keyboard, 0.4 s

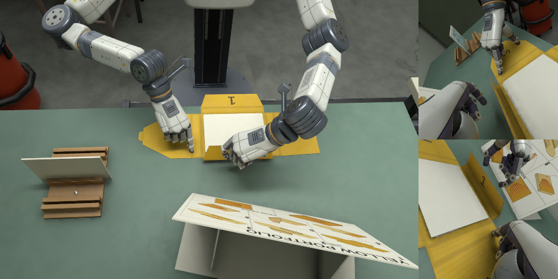R -58 823 498, -1 100 0, 57 0 -82, 76, tips 15 -14 122, 15 109 122, 6 44 74, -10 40 67, -21 39 60. L 114 770 403, -1 100 0, 100 1 8, 41, tips 15 -9 117, 15 -85 118, 6 -43 74, -10 -40 66, -21 -39 60. Camera 832, 3 86 51, 100 -3 0

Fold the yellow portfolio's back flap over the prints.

R> x15 index 0 -1 0 L> f38 w6
